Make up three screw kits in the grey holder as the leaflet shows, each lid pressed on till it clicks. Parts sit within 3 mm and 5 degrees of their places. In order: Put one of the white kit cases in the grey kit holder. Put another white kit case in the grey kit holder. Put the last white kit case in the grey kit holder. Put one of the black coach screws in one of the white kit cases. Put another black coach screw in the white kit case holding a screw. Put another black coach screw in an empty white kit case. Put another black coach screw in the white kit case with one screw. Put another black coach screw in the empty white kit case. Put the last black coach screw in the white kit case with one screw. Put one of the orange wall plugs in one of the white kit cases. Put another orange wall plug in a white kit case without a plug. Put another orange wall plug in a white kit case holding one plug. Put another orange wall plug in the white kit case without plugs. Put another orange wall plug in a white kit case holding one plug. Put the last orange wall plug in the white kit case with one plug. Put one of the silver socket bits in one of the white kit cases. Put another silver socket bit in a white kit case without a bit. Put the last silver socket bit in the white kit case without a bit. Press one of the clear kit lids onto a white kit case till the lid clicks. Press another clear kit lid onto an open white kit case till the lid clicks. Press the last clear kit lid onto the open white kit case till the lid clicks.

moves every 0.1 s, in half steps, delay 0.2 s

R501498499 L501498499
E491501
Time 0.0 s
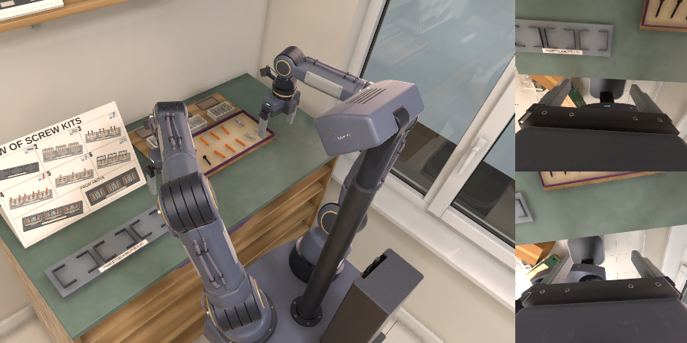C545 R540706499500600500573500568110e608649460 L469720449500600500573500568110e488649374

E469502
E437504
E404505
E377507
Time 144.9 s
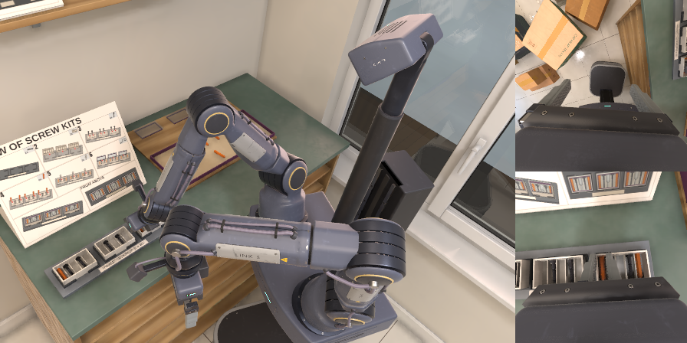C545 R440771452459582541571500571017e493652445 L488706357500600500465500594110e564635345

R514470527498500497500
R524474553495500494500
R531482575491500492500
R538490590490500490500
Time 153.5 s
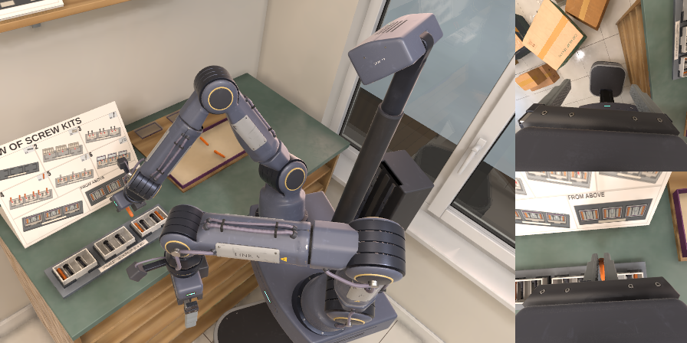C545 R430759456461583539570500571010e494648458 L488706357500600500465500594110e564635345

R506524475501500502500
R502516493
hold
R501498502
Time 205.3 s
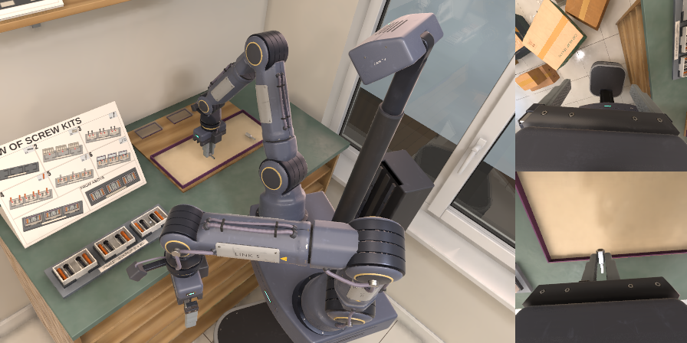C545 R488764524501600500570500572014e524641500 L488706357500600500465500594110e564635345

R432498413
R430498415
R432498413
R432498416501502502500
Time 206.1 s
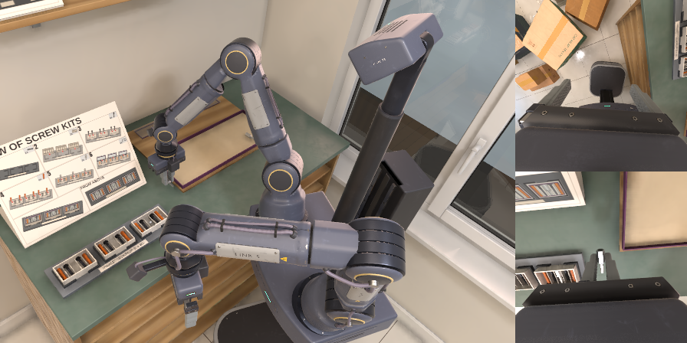C545 R457764487501600501570499571014e508645494 L488706357500600500465500594110e564635345

R425498417
R426498418
R429498419e446536466
R432498416
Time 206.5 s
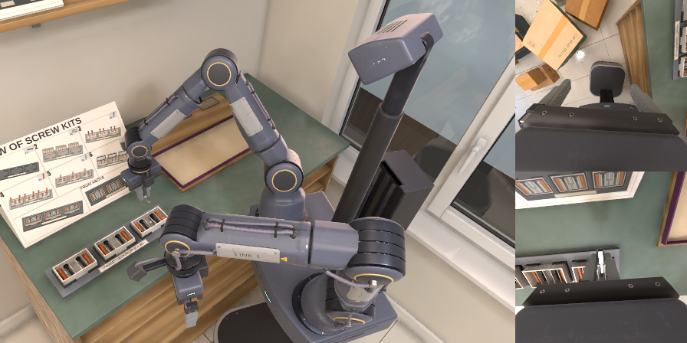C545 R441764469501600500570499571014e496650487 L488706357500600500465500594110e564635345

R448500411
R465500403
R486504404
R503510416
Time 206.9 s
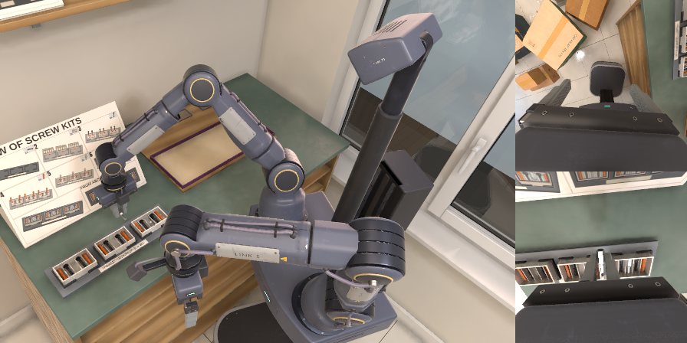C545 R428765450501600500570499571014e485658478 L488706357500600500465500594110e564635345

R508518445
R506522475
R504516492
R503504498498500501500
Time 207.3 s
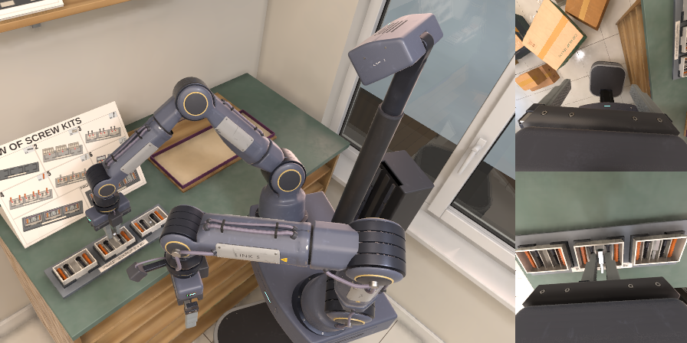C545 R428768434501600501570499571014e480662467 L488706357500600500465500594110e564635345

hold
hold
hold
hold
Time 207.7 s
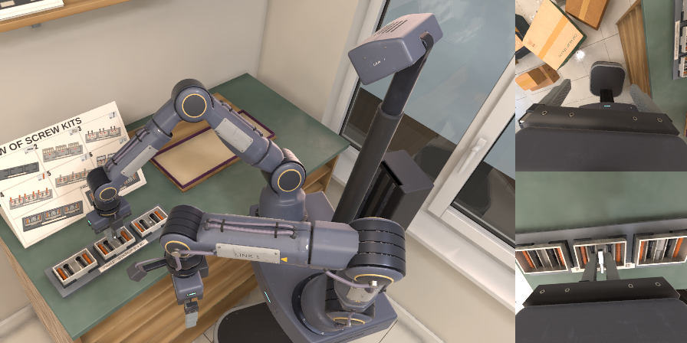C545 R428769434500600500570500571014e480662467 L488706357500600500465500594110e565635345

R501498502
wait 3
R501504502
R500508503
R498514501
R500518500
R503522500
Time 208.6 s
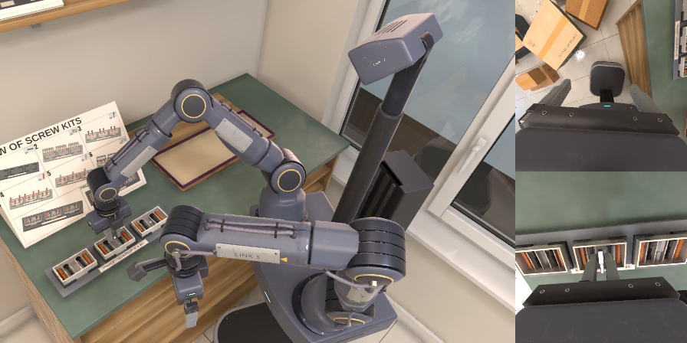C545 R427770434500600500570500571014e480663467 L488706357500600500465500594110e564635345

R503520500501500502507
R503512500
R502502499500500500500
hold
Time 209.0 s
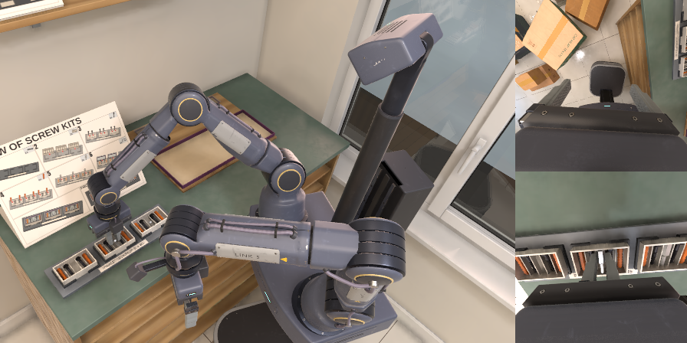C545 R427775435500600500571500571014e478665466 L488706357500600500465500594110e564635345

hold
hold
R502484499
R504470502
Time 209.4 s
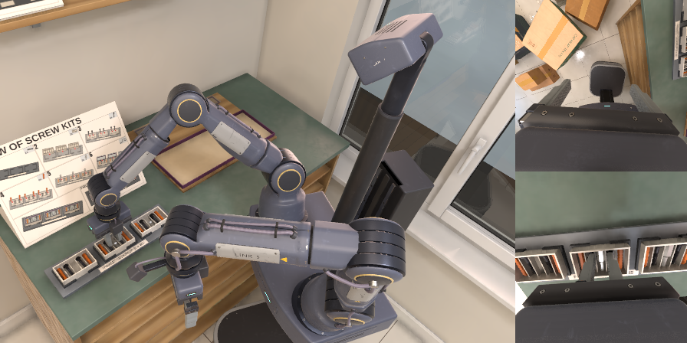C545 R427775434500600500571500571021e478665466 L488706357500600500465500594110e564635345

R514462514
R525462531
R542468556
R556478575500498500500
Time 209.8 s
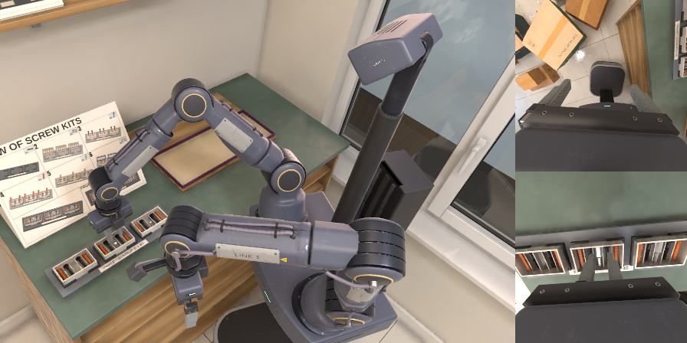C545 R429769437500600500570500571021e480662467 L488706357500600500465500594110e564635345

R566488588
R568494589e547468557
R568498589500498500500
R566498588
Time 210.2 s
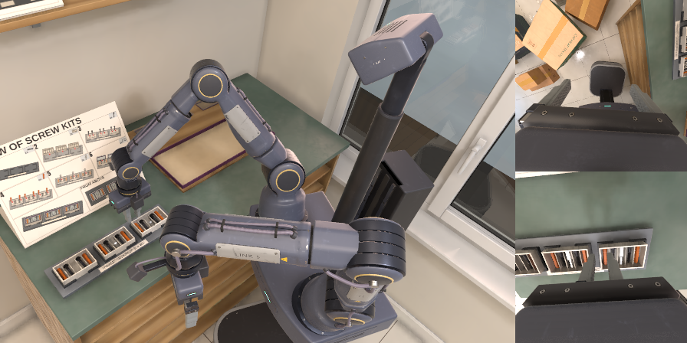C545 R442765455499600500570500572021e492651480 L488706357500600500465500594110e564635345

R566498588
R568498589500498497500
R568498589
R566498588
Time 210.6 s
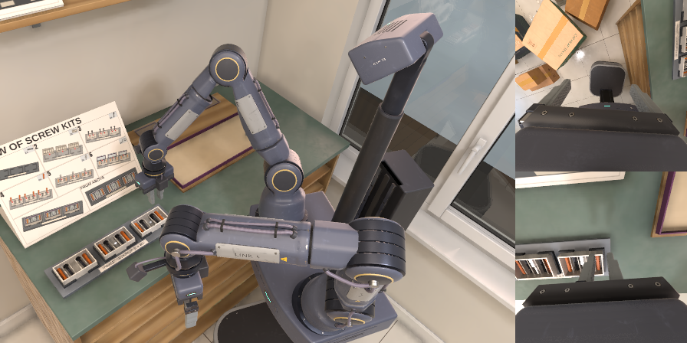C545 R456765475500600500569500573021e504646490 L488706357500600500465500594110e564635345

R568498587500498500500
R566498588
R566498588
R568500589502498499500
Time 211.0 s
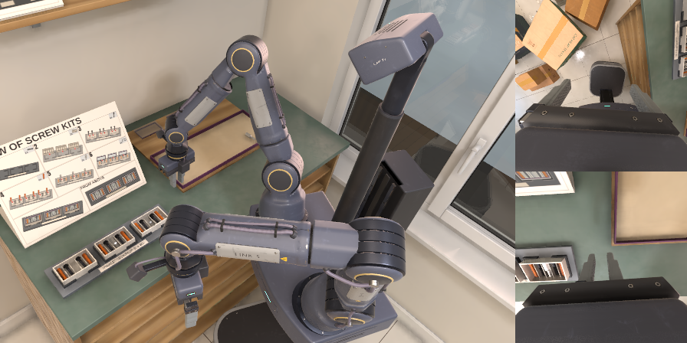C545 R468765492500600499568500574021e512643495 L488706357500600500465500594110e564635345

R568500589
R568498589
R565496586500498500500
R567498585
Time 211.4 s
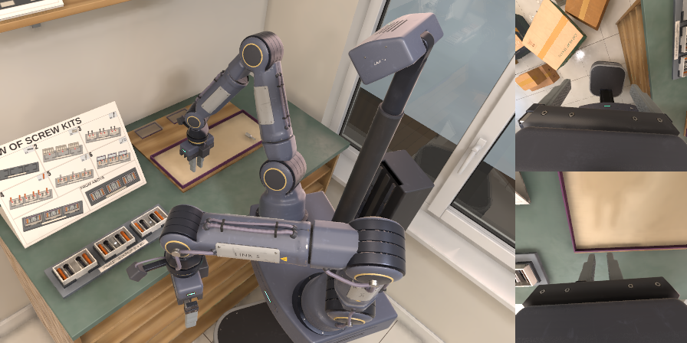C545 R484765514500600500567500574021e523640498 L488706357500600500465500594110e564635345

R568498587
R568498589502498499500
R566500588
R568500589501498502500
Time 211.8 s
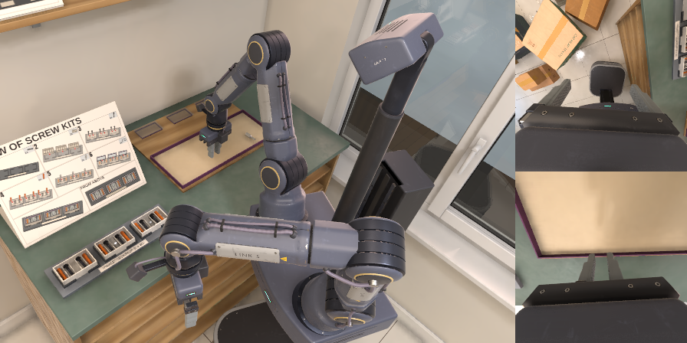C545 R496765530500600500567500575021e526640500 L488706357500600500465500594110e564635345

R566498588501496502500
R568498589
R568502589
R568504587500498500500e513530546
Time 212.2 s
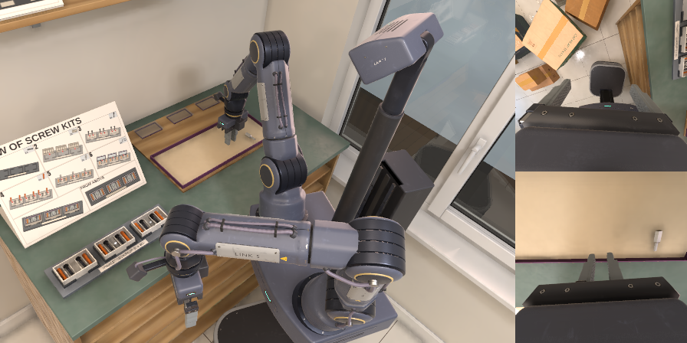C545 R510765550500600500565500576021e527643506 L488706357500600500465500594110e564635345

R564510582e515534549
R556516571e511534547
R538522549e507530538
R522522528502500499500
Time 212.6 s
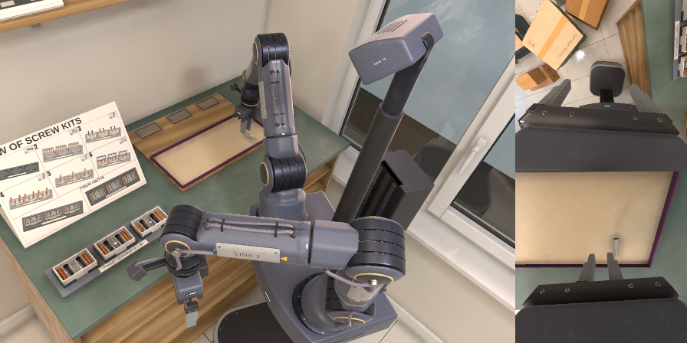C545 R524767568500600499564501577021e529649515 L488706357500600500465500594110e564635345

R510512510
hold
R502498499
hold
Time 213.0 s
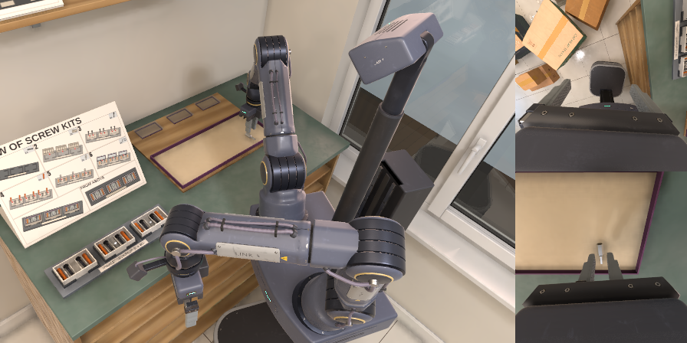C545 R528771574500600500564500577021e530654522 L488706357500600500465500594110e564635345

hold
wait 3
R502498496
hold
hold
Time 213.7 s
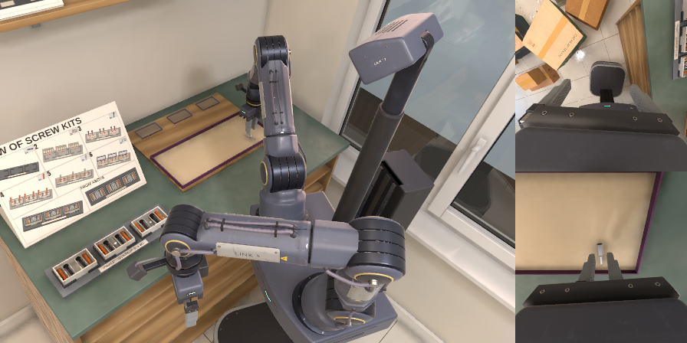C545 R528771574500600500564500577021e530654522 L488706357500600500465500594110e564635345

hold
R502508499
R502520499
R500526500
R500528497
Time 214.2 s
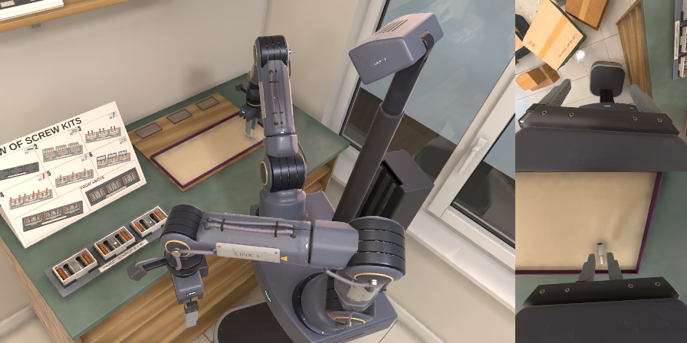C545 R528772574500600500564500577021e530655522 L488706357500600500465500594110e564635345

R502524499
R503520498
R502510499
hold
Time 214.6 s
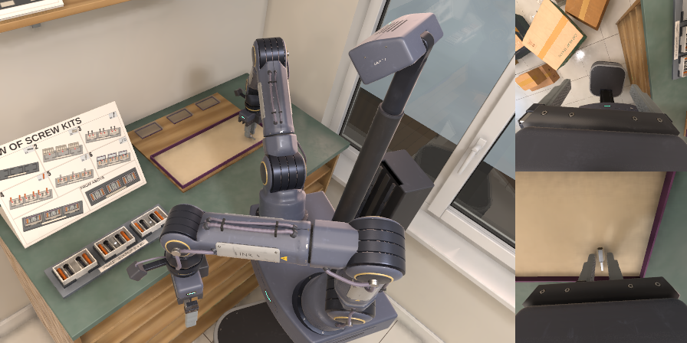C545 R527778574500600500564500577021e529658525 L488706357500600500465500594110e564635345

hold
R502498499500498500497
hold
hold
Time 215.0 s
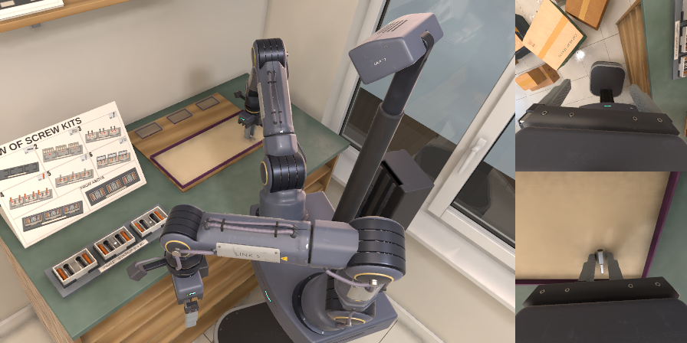C545 R527779574500600500564500577021e529659526 L488706357500600500465500594110e564635345

hold
R502498499500500500497
hold
R502498499501500502497
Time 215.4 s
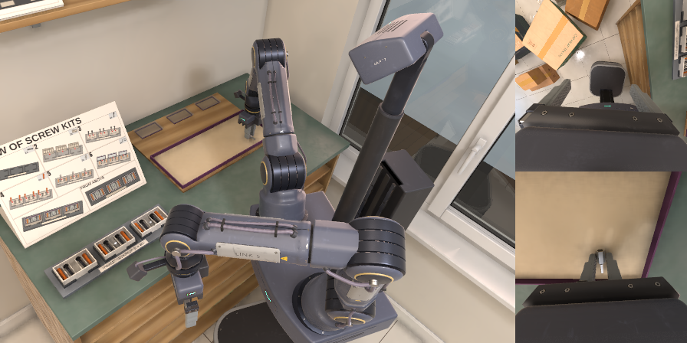C545 R527779574500600500563500577018e529659526 L488706357500600500465500594110e564635345

hold
R503498498500502500497
hold
R502500499
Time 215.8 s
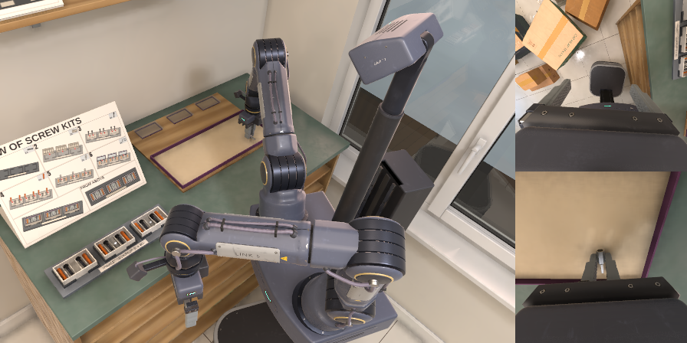C545 R527779574500600500563500577014e529659526 L488706357500600500465500594110e564635345

hold
hold
R502484499
R500466497
R494448489
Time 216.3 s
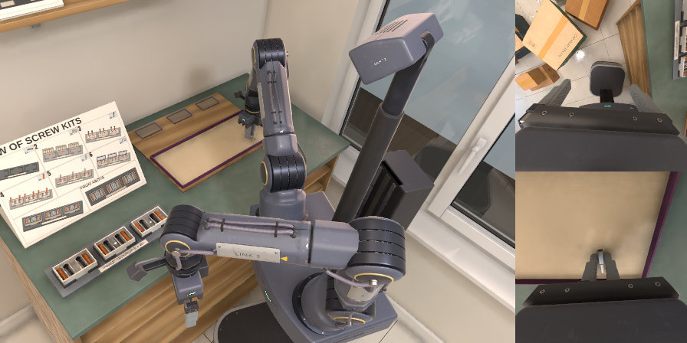C545 R527779574500600500564500577014e529659526 L488706357500600500465500594110e564635345

R483440475
R461448454
R441464432
R431478422
